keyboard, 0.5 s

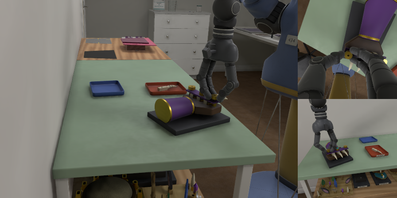R 221 304 892, 0 100 0, -65 0 76, 13, tips 0 -19 176, 15 16 178, -15 18 178. Camera 1225, 1 34 94, 100 -3 0

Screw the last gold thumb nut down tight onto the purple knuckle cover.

> a3 s1 e54 x13 thumb 0 -1 0
